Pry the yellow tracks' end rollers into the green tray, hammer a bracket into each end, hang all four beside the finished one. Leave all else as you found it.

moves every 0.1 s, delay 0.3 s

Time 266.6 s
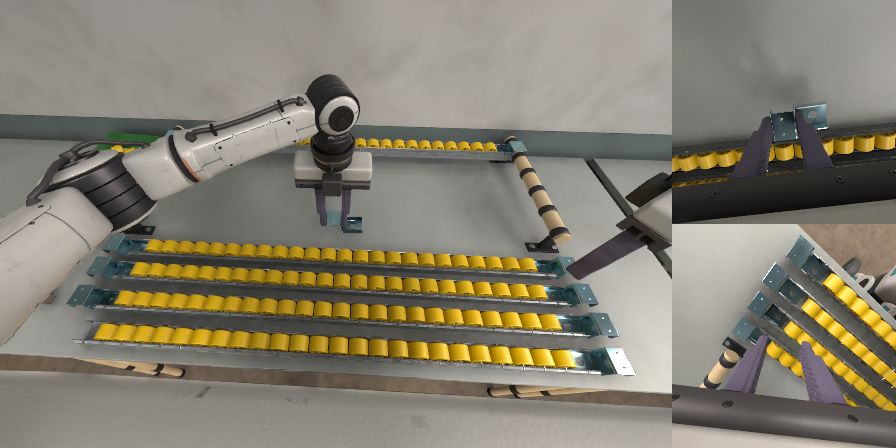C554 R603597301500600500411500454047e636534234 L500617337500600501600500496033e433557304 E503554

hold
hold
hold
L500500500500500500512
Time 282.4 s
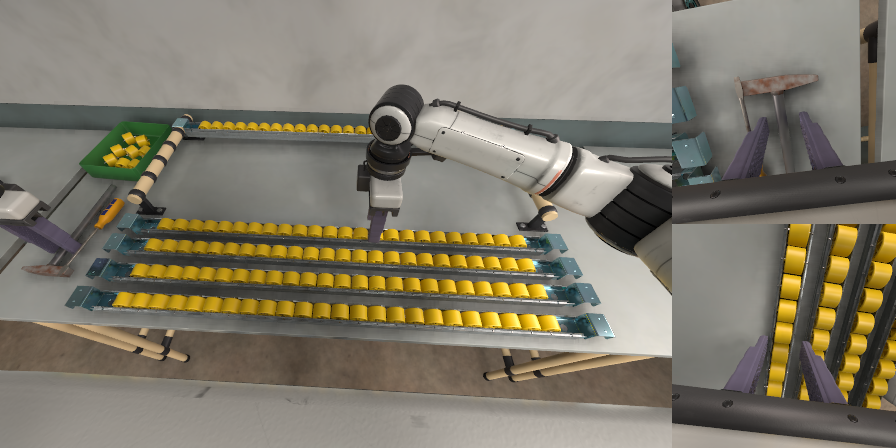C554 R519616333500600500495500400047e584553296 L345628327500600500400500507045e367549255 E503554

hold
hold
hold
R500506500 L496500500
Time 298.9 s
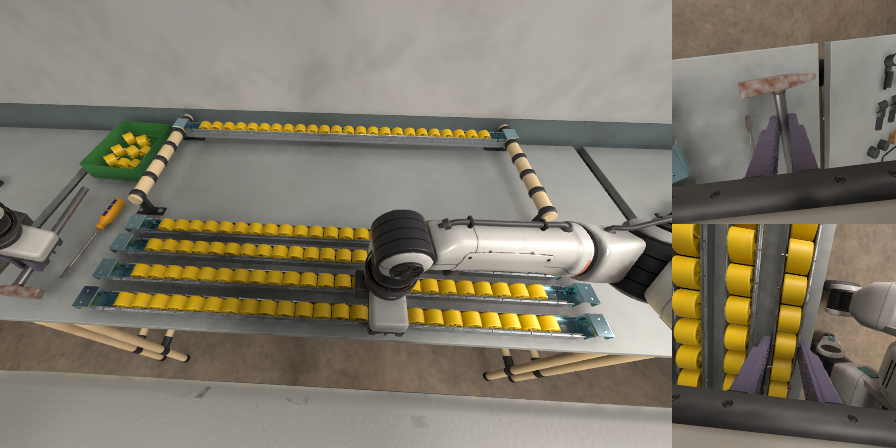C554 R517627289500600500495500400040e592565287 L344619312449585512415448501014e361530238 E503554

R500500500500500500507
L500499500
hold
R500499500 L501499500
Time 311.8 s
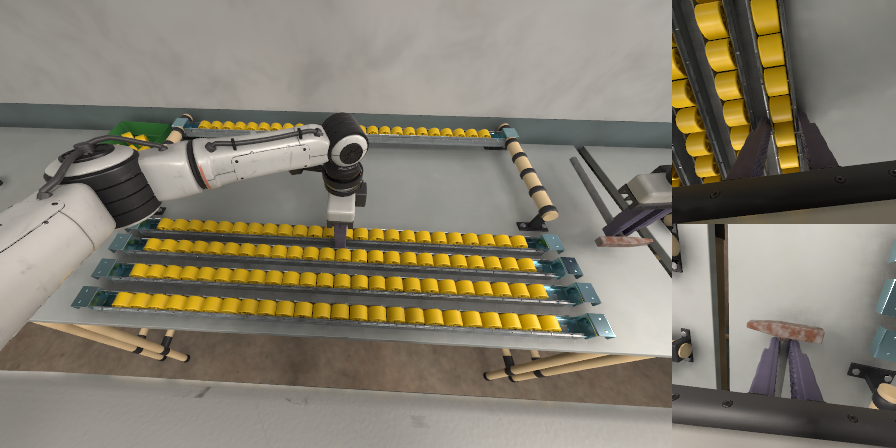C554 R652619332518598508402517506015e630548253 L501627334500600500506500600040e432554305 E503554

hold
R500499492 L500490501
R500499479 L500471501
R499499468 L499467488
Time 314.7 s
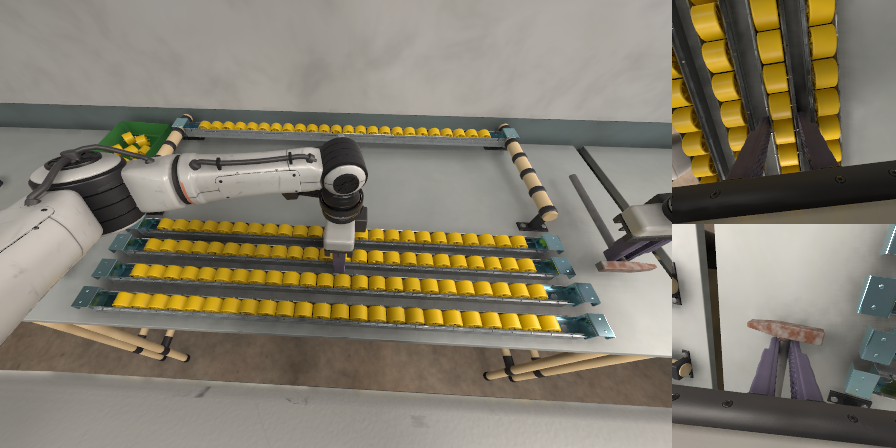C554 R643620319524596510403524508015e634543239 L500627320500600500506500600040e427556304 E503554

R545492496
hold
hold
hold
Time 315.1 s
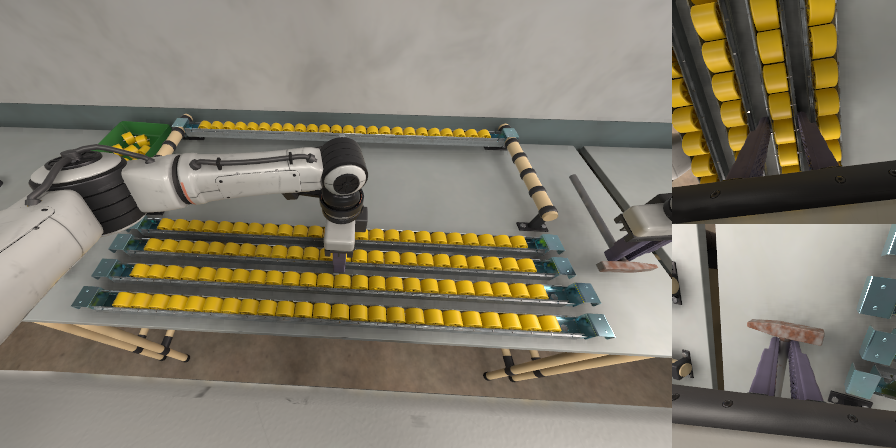C554 R651619318524597510403523507015e635542237 L500627320500600500506500600040e427556304 E503554

hold
R501499500
R502499500
hold
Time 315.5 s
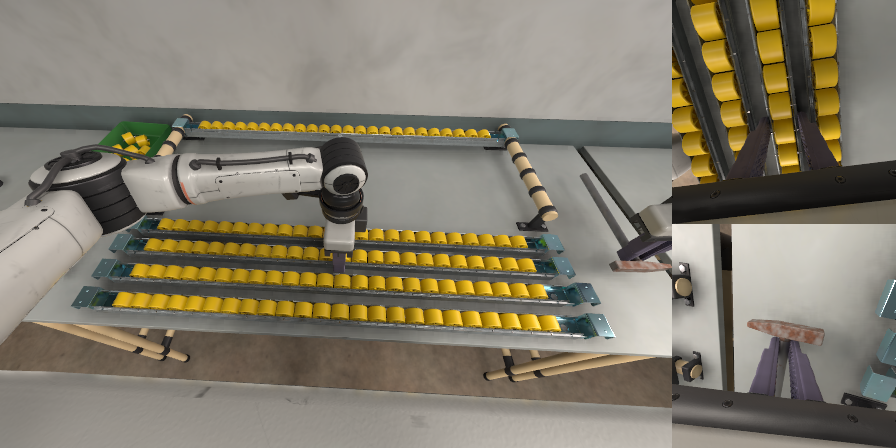C554 R652619318525596511403524507015e635542237 L501627320500600500506500600040e427556304 E503554

hold
hold
L499500500500500500510
L499500500500500500507
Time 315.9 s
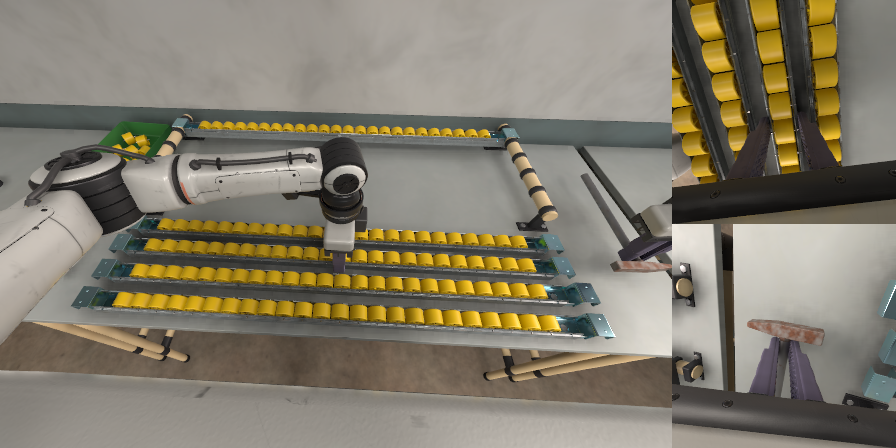C554 R653619318525596510403524507015e635542237 L501627320500600500506500600040e427556304 E503554

hold
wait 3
R500499492 L501489499
R499499479 L501471499
R499498470 L499467487
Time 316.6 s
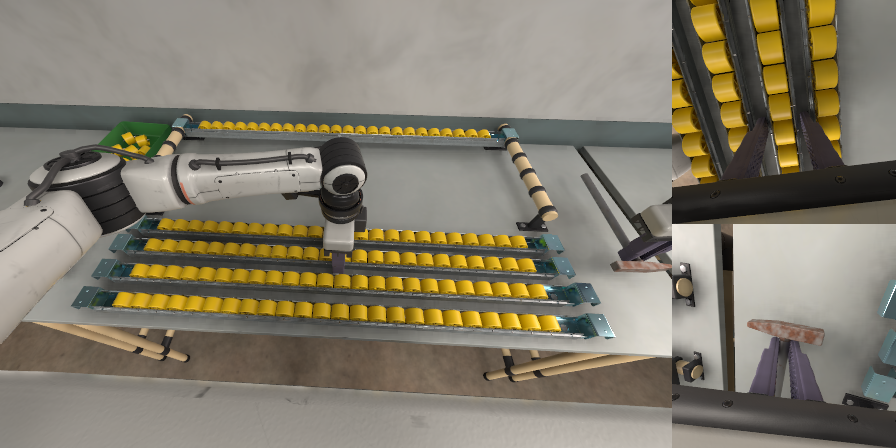C554 R653619318525596510403524507015e635542237 L500627320500600500506500600047e427556304 E503554

R499498467 L498480464
R499499474 L497499458
R500499488 L498513471
L499522487
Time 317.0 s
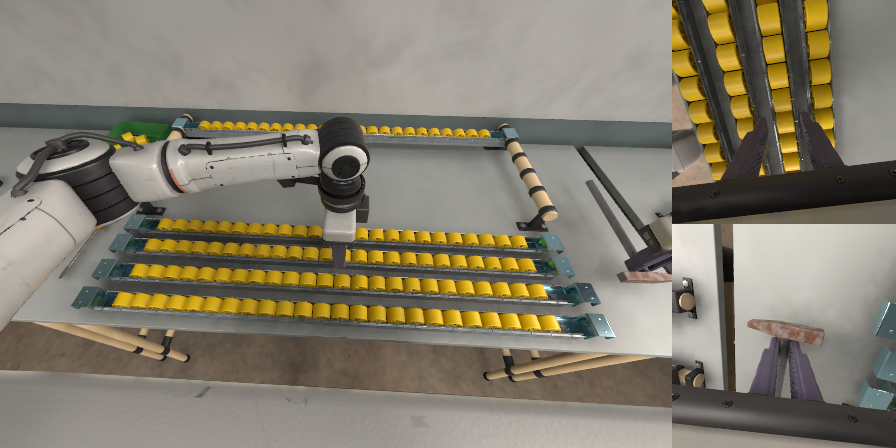C554 R652619309525596511403525507015e637533227 L501617316500600501506499600047e426552305 E503554

L500526496
L500521499
L500510499
hold
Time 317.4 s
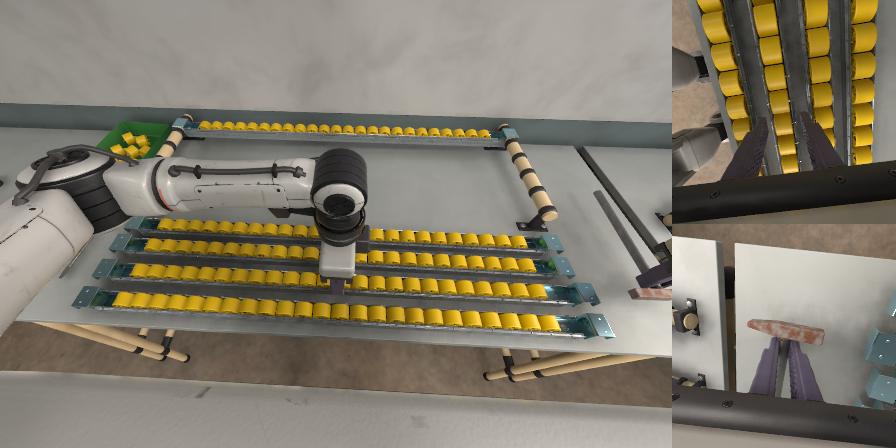C554 R652619304525596510403524507015e637531225 L500623305500600500506500600047e425557303 E503554

hold
hold
R499499500503499496500 L500500500500500500460
R498499501505498492500 L500500500500500500460
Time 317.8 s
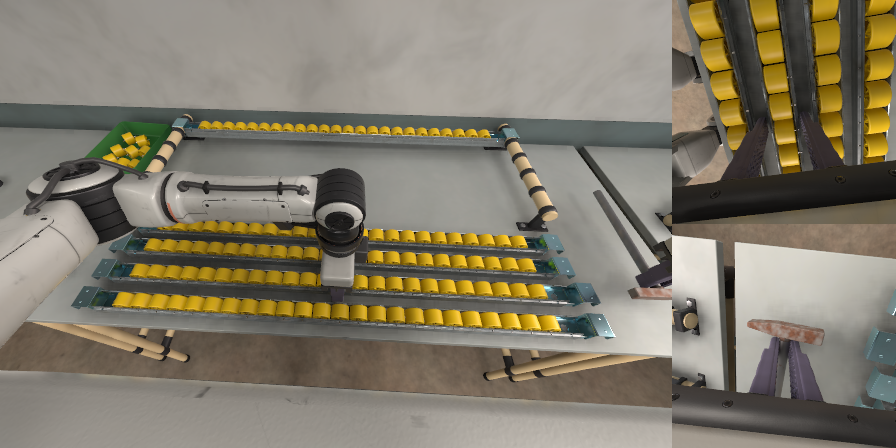C554 R652619304525596510403524507015e637531225 L500627305500600500506500600047e425559302 E503554

L500500500500500500460
R500499500501500498500
hold
R492500500 L500500500500500500490
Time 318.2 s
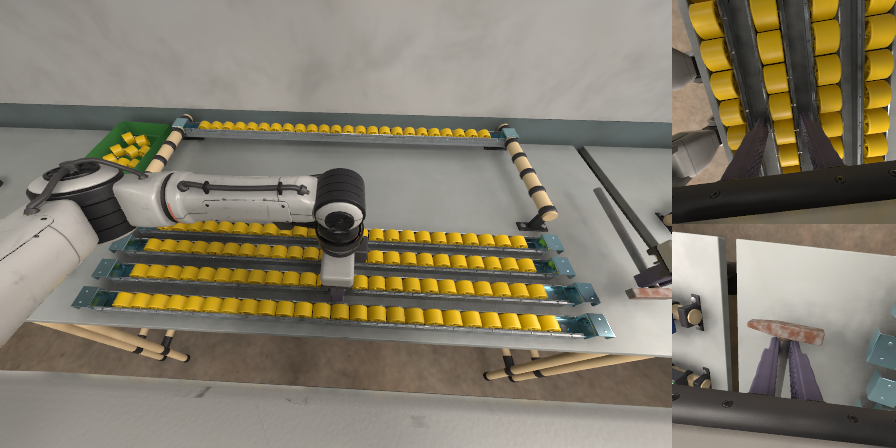C554 R652619304532594515405531507015e637530224 L500627305500600500506500600046e425559302 E503554

R454505502 L500500500500500500490
R429509504 L500500500500500500490
R484501502
R547493498
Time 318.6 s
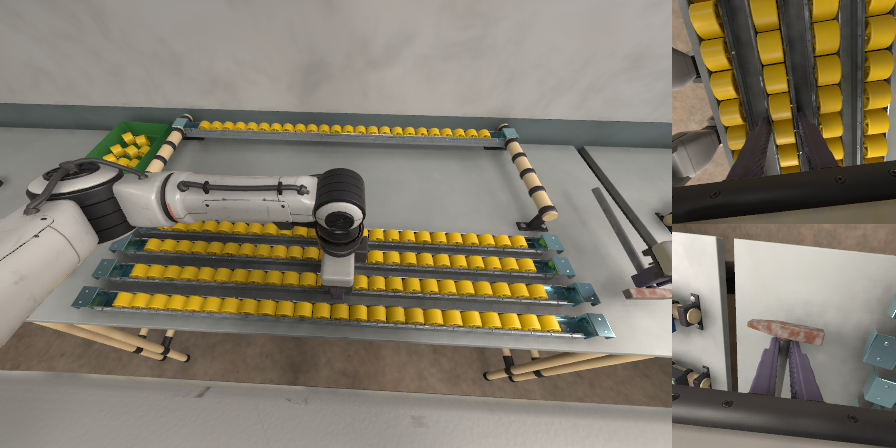C554 R644620304532594515405531507015e637531225 L500627305499600500506500600040e425559303 E503554

R513497499
R450505502
R485500501
R558491497
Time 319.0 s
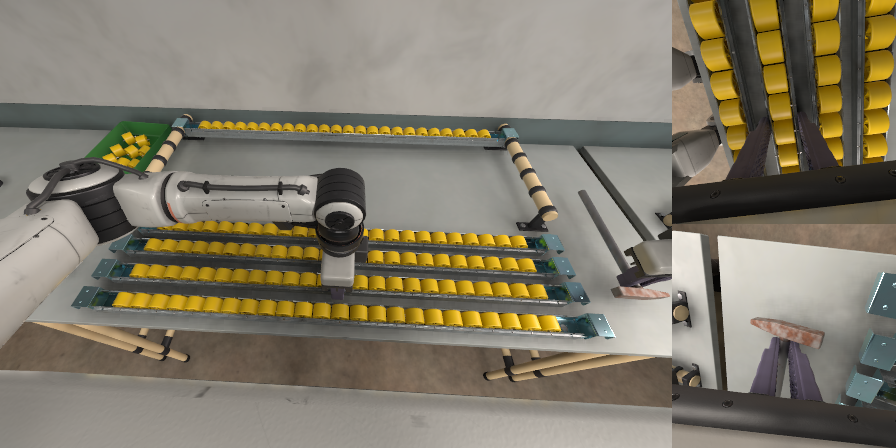C554 R643620305531594515405530507014e636532226 L499627305500600500505500600040e424559303 E503554

R563490496
R525494499
hold
R500498500
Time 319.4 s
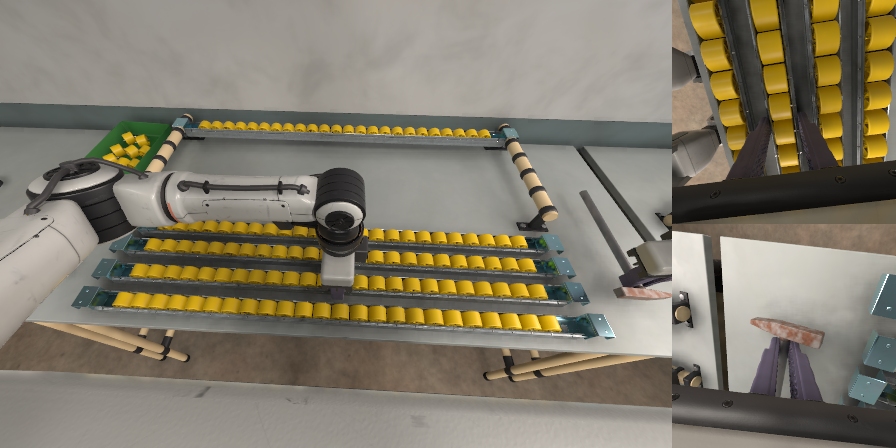C554 R651619304531594515405530507014e636530224 L499627305500600500505500600040e424559303 E503554

L500500500500500500510
L500500500500500500507
hold
hold
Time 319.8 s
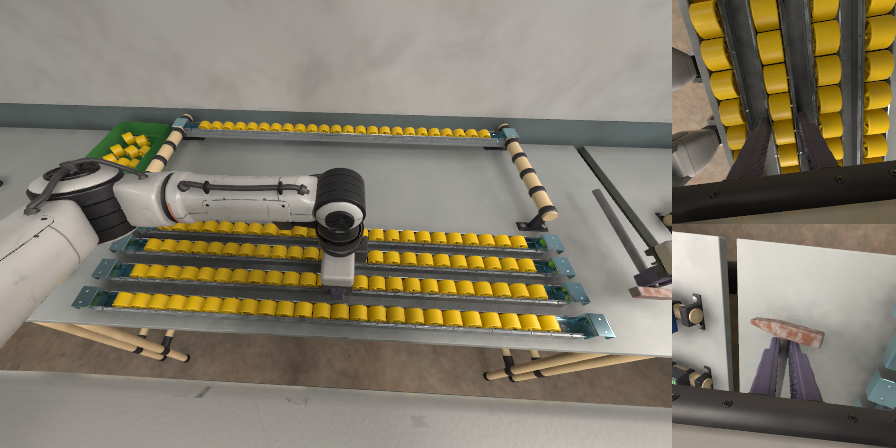C554 R652619304532594515405531507014e637530224 L500627305500600500505500600040e425559302 E503554

R500499498 L500496500
R498499485 L499480500
R497499472 L499466496
R497499465 L499473475
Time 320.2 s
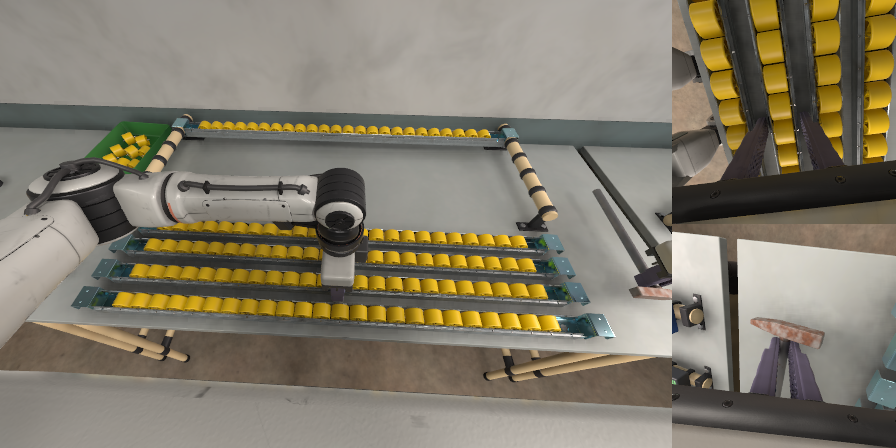C554 R652619304532594515405531507014e637529223 L500626305500600500505500600047e425559302 E503554

R497499467 L498490456
R498499479 L498507462
L498518479
L499524492
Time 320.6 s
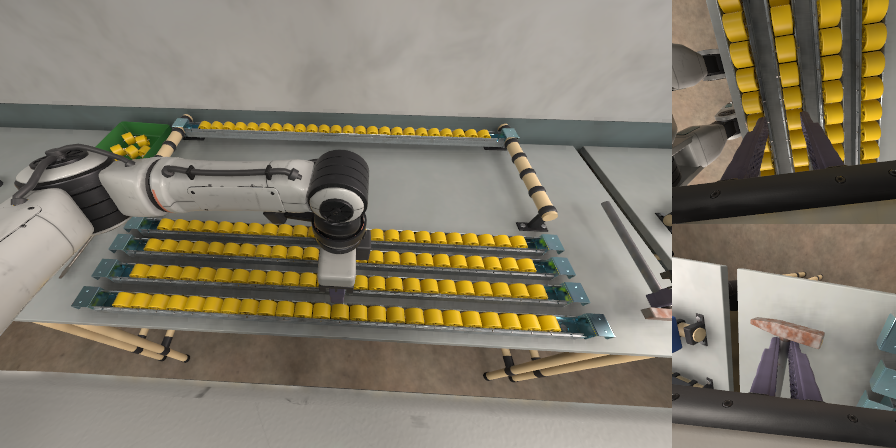C554 R651619291532593516405531507014e635518216 L500616296500600501505499600047e425556304 E503554

L500524498
L500516500
hold
hold
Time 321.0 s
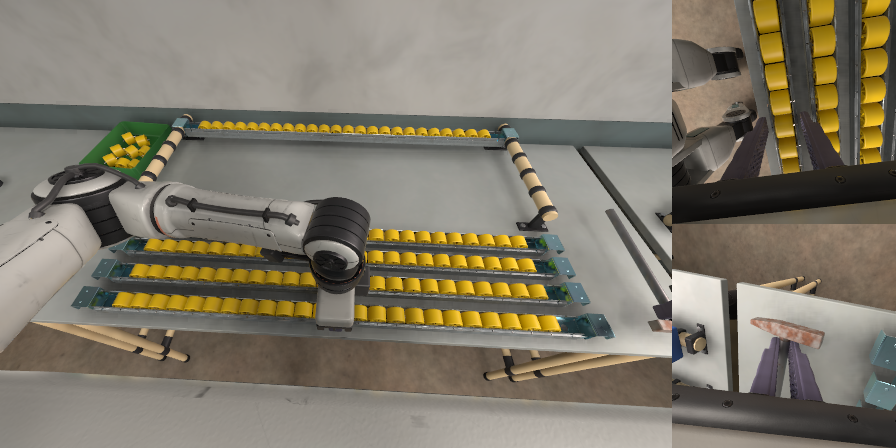C554 R651619289532594515405531507014e635517215 L499625290500600500505500600047e425561301 E503554

hold
hold
R500500500501500493500
R501500500501501486500
R500499500502501483500
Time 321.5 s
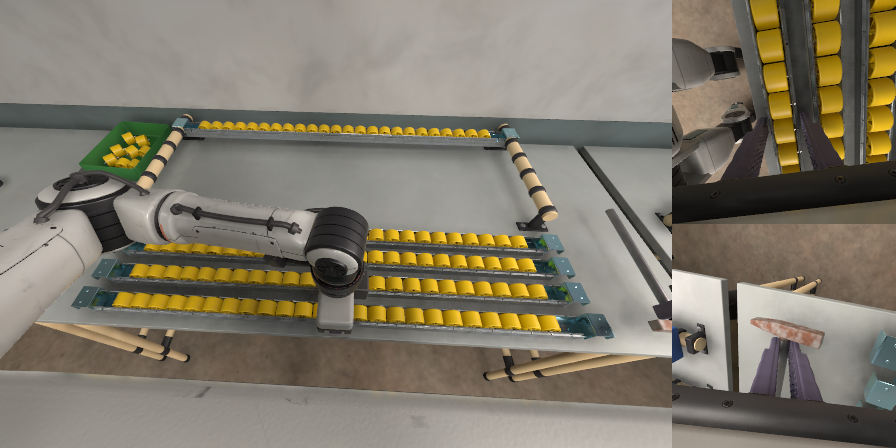C554 R651619289532594515405531507014e635517215 L499627290500600500505500600047e425562301 E503554

R500498501502501484500
R500498501502500491500
R500499500501500497500
hold
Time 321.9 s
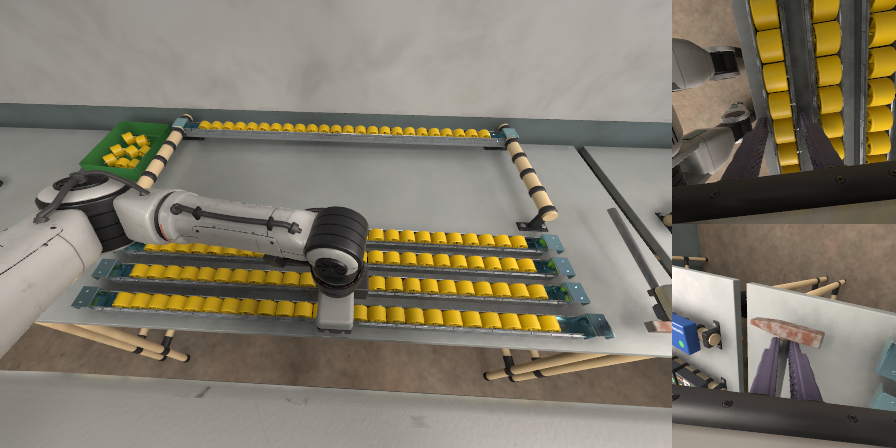C554 R651619289552584516415552509014e636521218 L499627290500600500505500600047e425562301 E503554

R499499500
L500500500500500500460
L500500500500500500460
R500499500501500499500 L500500500500500500460
L500500500500500500460
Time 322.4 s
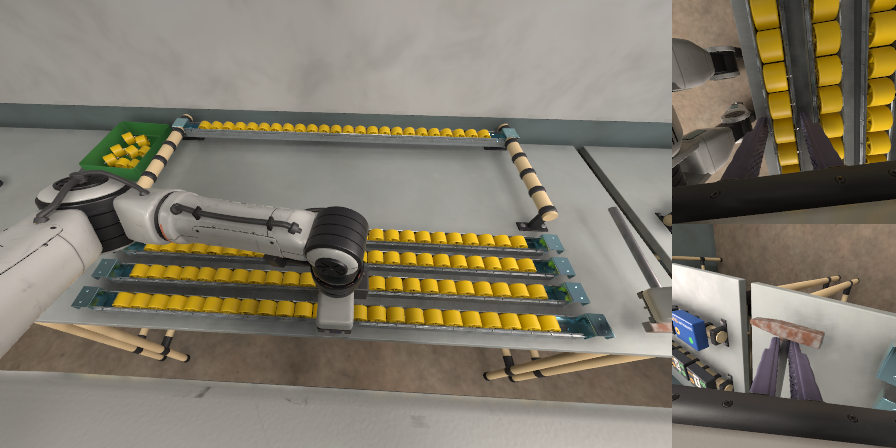C554 R651619289555582517416554510014e636522219 L499627290500600500505500600047e425562301 E503554

L500500500500500500490
L500500500500500500490
R493499500 L500500500500500500490
R455505502
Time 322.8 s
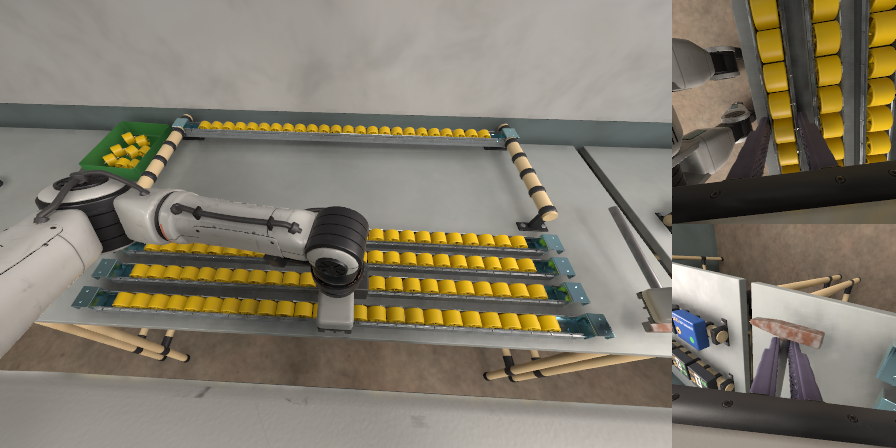C554 R651619289555582517417554510014e636522219 L499627290500600500505500600040e425562301 E503554

R429509504
R484502502500500500500
R547493498
R513497499
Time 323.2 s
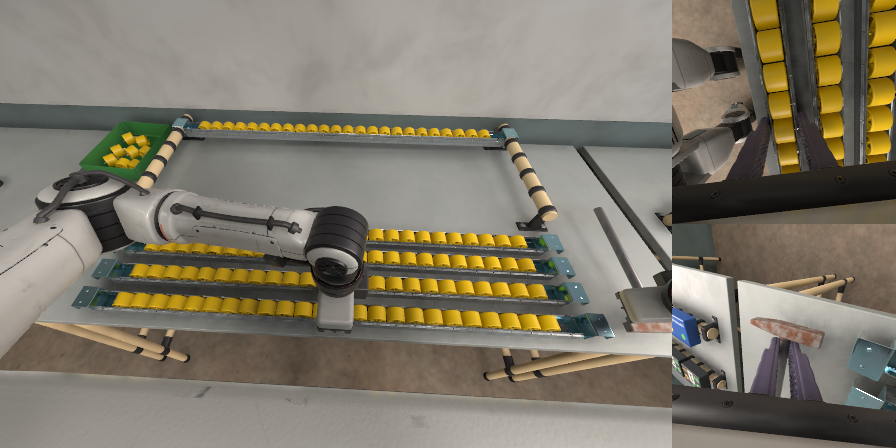C554 R635621290556581518417555510014e637531224 L499627290499600500505500600040e425562301 E503554

R451505502
R486500501
R557491497
R561490496
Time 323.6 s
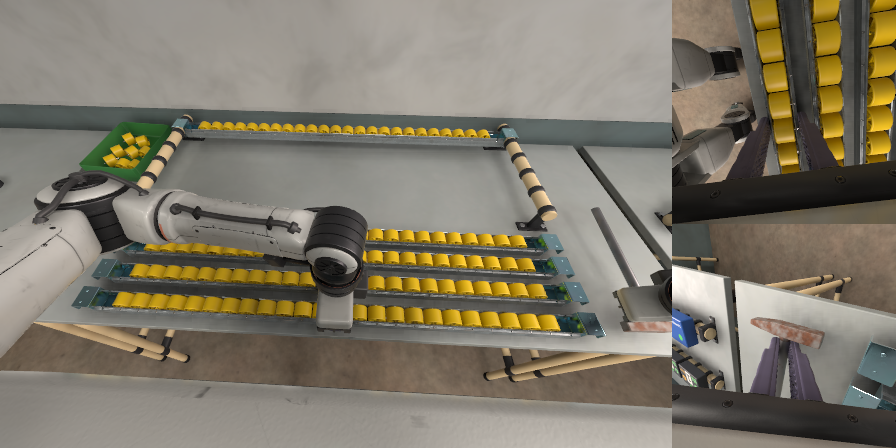C554 R634621290555582517416554510014e637532225 L499627290499600500505500600040e425562301 E503554

R524494498
R503497500
hold
L499500500500500500510
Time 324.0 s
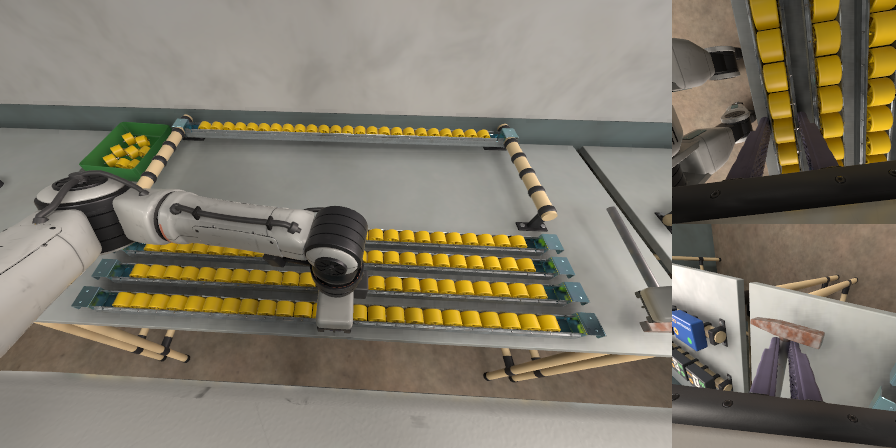C554 R651619289555582517416554510014e636521219 L499627290500600500505500600040e425562301 E503554

L499500500500500500507
hold
L500500500
R497499501501500501500 L500498500
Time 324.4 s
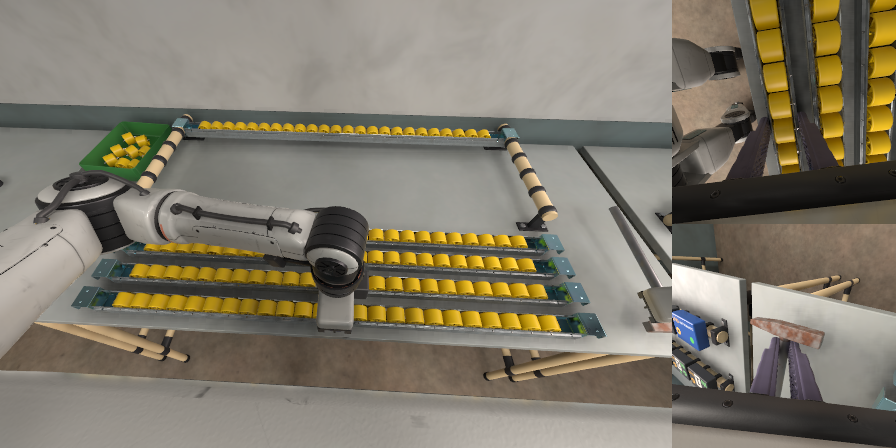C554 R651619289555582517416554510014e636521219 L499627290499600500505500600042e425562301 E503554

R482495504503501507500 L500487500
R466491507504503514500e499495491 L500476500500499499500
R459488509504504517500 L499473502499496498500
R458489510504504518500 L499476505498492496500
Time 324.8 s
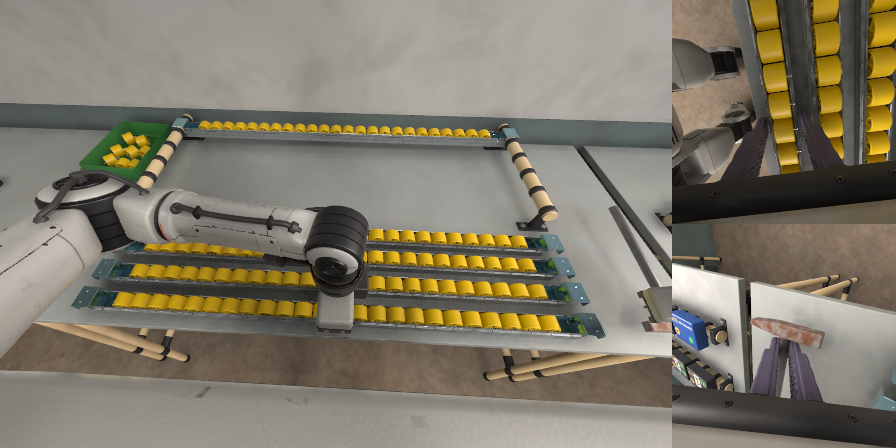C554 R648618290551584518414550511014e635520218 L499625290500600500505500600047e425561302 E503554

R458489510504504518500 L499480508497487493500
R459488510504504517500 L499483510496483492500
R458487509504504517500 L498485510495481491500
R458488509503504518500 L499486511494481491500
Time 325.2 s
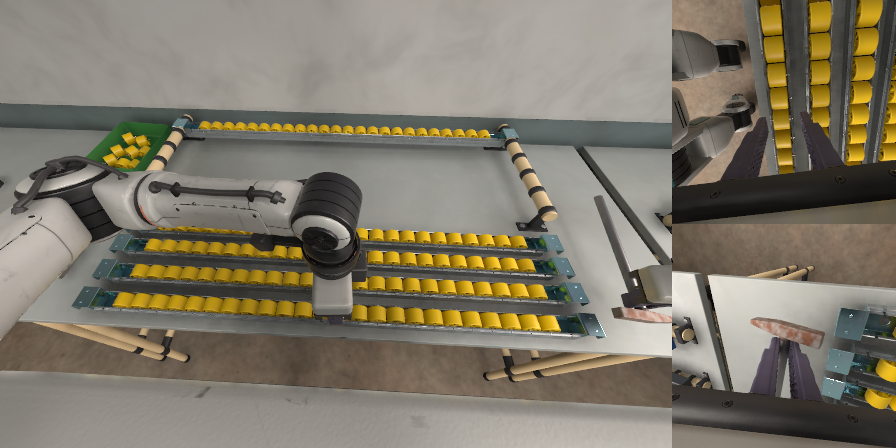C554 R630614294528594520405525519014e635520216 L499614292506600498494502600047e421558302 E503554

R459487509502504518500 L499486512493481491500
R459487509501504518500 L498485512492481491500
R458487510501504518500 L498485512492481491500
R458487509501504518500 L499485512492481492500e481498492
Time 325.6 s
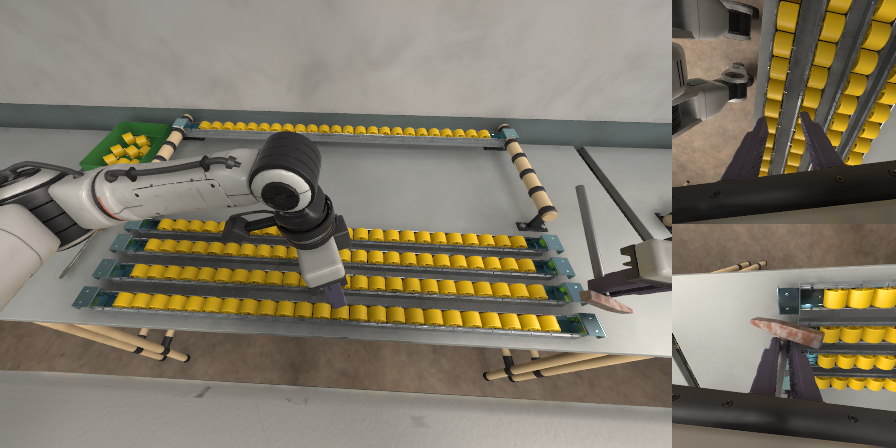C554 R612609297504597523403498526014e635520215 L498608297521598493467514593047e411558298 E503554

R459486509500504518500 L499486512491481492500
R459486509499504519500 L499485512490482492500
R458486508499504518500 L498485511488482492500
R458485508499504518500 L498485512488482492500
